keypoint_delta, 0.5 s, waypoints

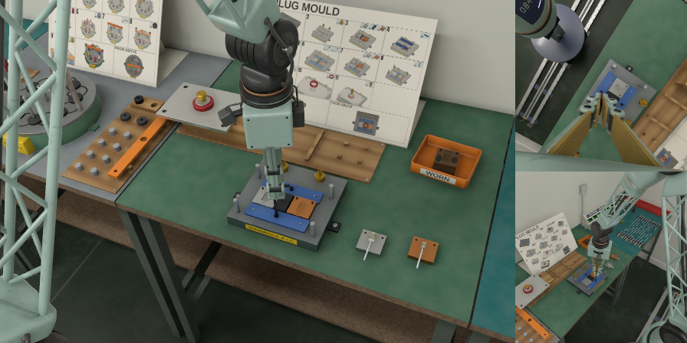R -34 766 696, 0 100 0, 0 0 100, 3. Base. Camera 1672, -7 72 70, 100 9 0

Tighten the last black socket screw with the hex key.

R498501497487500509515500488 B500500500
